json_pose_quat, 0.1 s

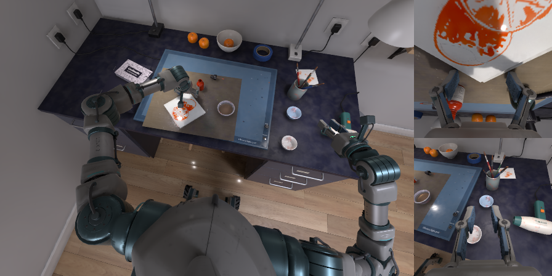R 490 -351 972, 83 23 -50, 27 -96 -1, 30. L 656 235 763, 31 1 -95, -4 100 0, 85. Base. Head 12 67. Camera 116 11 1543, 37 8 -92, 21 -98 0
{"right": {"position": [0.490, -0.351, 0.972], "rotation": [0.070, -0.858, -0.115, -0.495], "gripper": 0.030}, "left": {"position": [0.656, 0.235, 0.763], "rotation": [0.157, -0.019, 0.987, 0.003], "gripper": 0.085}, "base": [0.000, 0.000, 0.000], "head": [0.214, 1.175]}

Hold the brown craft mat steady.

{"left": {"position": [0.655, 0.235, 0.764], "gripper": 0.084}}
